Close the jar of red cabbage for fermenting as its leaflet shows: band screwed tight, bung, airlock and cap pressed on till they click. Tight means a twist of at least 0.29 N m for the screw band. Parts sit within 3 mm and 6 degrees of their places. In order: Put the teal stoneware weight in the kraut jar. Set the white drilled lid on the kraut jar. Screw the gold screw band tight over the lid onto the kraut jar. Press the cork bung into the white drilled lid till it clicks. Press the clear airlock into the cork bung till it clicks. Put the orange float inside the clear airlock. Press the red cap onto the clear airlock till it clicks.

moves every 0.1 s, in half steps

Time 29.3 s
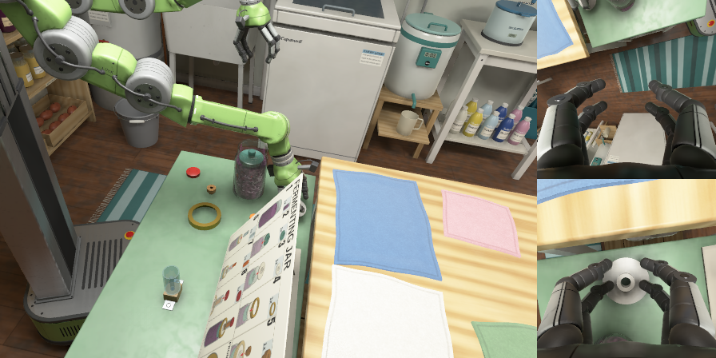C541 R544689446539591490474500404038t518473647i518527647m482527647r482473647e446606444 L507617522524597494411524539060t518538647i518463646m482463646r482537646e421587529

R502504502498500500500
hold
hold
hold
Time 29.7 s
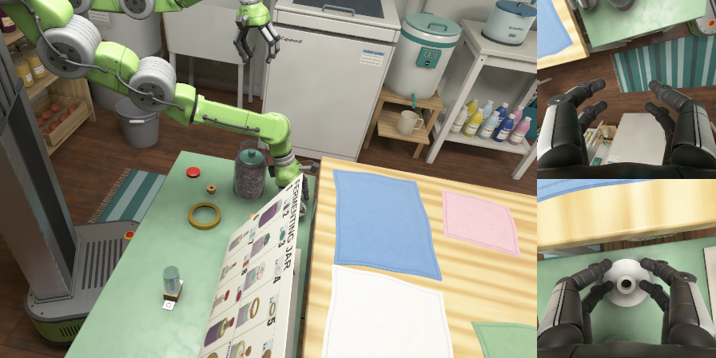C541 R544690446539591489474499404038t518473647i518527647m482527647r482473647e448605445 L507617522524597494411524539060t518538647i518463646m482463646r482537646e421587529

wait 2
Rm500495502r500505502
Rm500490499r500509499
Rm500489498r500511498
Rm500488497r500511497
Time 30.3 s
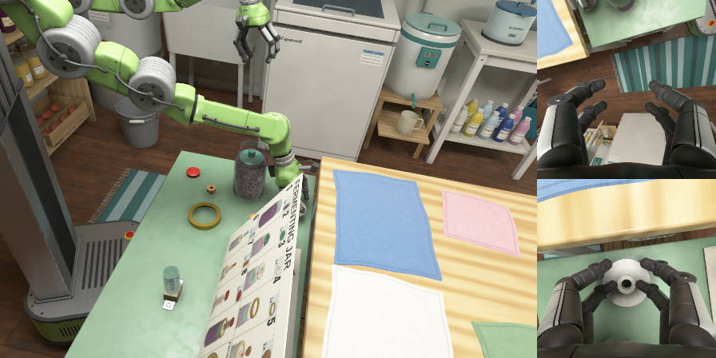C541 R544690446539591489474499404038t518473647i518527647m482521647r482478647e448605445 L507617522524597494411524539060t518538647i518463646m482463646r482537646e421587529

Rm500488496r500512497
Rm500488496r500512496
hold
hold
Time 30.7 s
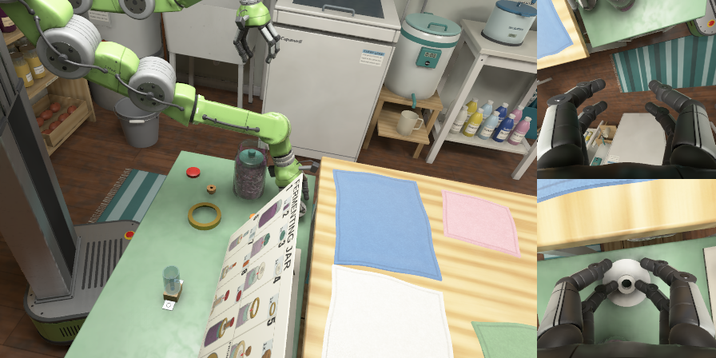C541 R544690446539591489474499404038t518473647i518527647m482520647r482479647e448605445 L507616522524597494411524539060t518538647i518463646m482463646r482537646e421587529

hold
R496478503500498500500
R495454505500492500500
R490430512500482500500
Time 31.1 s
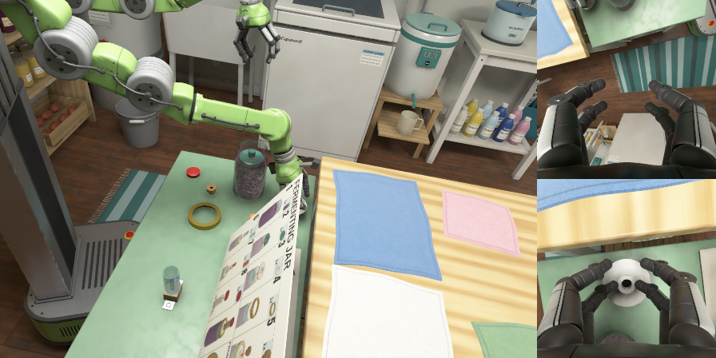C541 R544687447539591489475499403038t518473647i518527647m482520647r482479646e446605444 L507617522524597494411524539060t518538647i518463646m482463646r482537646e421587529

R483414519500476500500
R478404526500470500500
R477400530500468500500
R479398532500468500500
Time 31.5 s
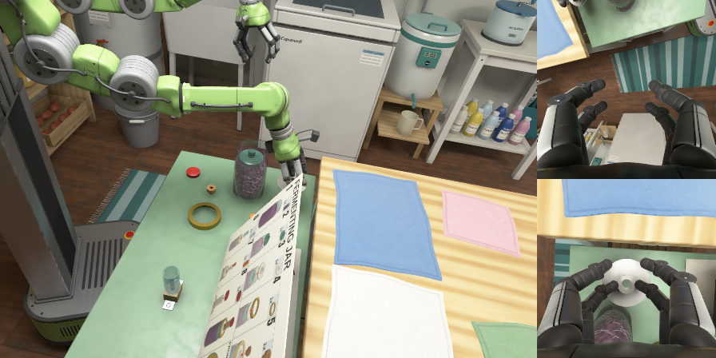C541 R541667452541591498496500400038t518473647i518527647m482520647r482479646e438605443 L507616522524597494411524539060t518538647i518463646m482463646r482537646e421587529

R479400532500468502500
R481406530500470502500
R482412527500472502500
R483432521500478502500e502468502 Le502502500
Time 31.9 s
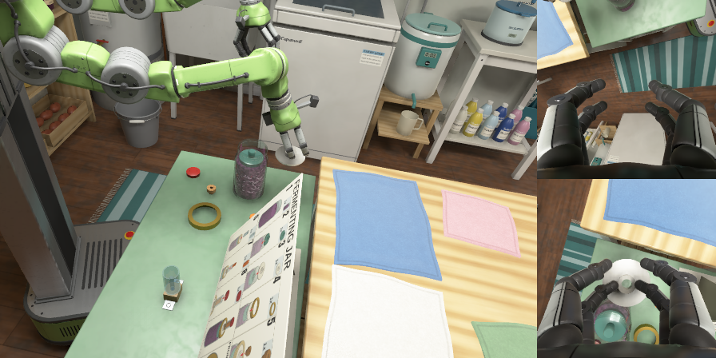C541 R537649457541591506515500401038t518473647i518527647m482520647r482479646e435600443 L507617522524597494411524539060t518538647i518463646m482463646r482537646e421587529

R488452514500484500500
R493476507
R496492503500496502500
hold
